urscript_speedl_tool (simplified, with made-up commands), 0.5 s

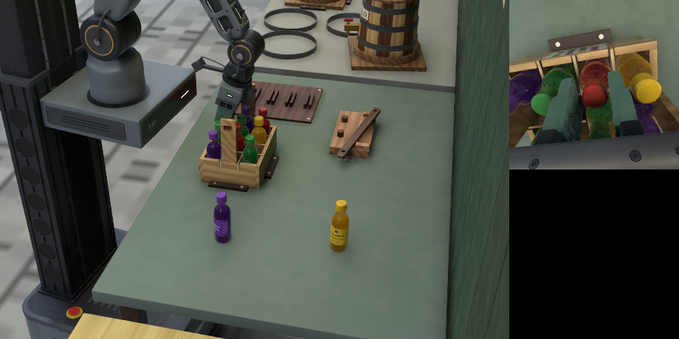R -77 870 1518, -29 96 8, 24 -1 97, 28. Base. Camera 993, 0 56 83, 100 1 0

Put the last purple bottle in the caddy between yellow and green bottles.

speedl(in_tool([0.018, -0.036, -0.089, 0.04, -0.04, -0.10]), a=5)
rq_move(178)
set_base([0.000, 0.000, 0.000])
